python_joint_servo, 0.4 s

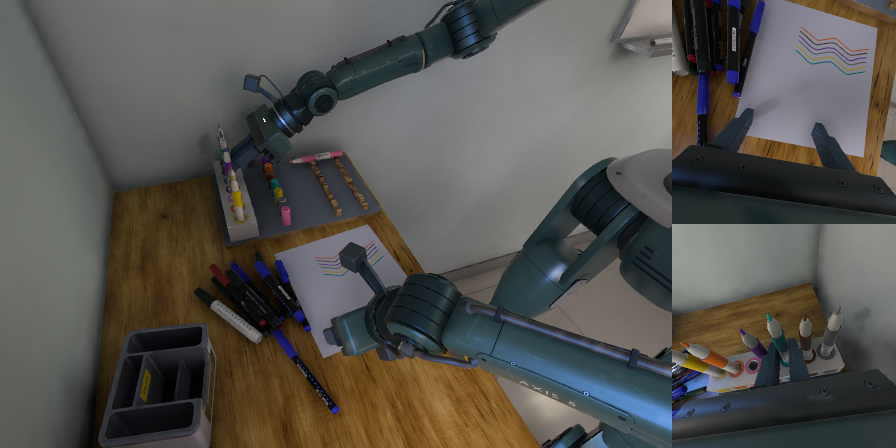R joints -5 49 -5 81 42 -21 9, 508 -516 82, 82 -10 -56, -12 -99 0, 13. L joints 52 -2 -90 57 75 -45 -37, 429 -151 16, -1 -51 -86, -100 2 0, 80. Torso joints 465. Base. Camera 603 86 501, -34 -63 -70, -89 45 4
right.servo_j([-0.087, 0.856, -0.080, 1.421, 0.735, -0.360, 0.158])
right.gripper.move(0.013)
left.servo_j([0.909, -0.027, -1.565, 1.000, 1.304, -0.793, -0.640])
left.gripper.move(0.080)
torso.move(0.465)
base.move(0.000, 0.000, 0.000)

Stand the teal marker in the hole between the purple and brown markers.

right.servo_j([-0.071, 0.849, -0.109, 1.387, 0.751, -0.335, 0.142])
right.gripper.move(0.000)
left.servo_j([0.901, -0.034, -1.571, 0.982, 1.299, -0.787, -0.646])
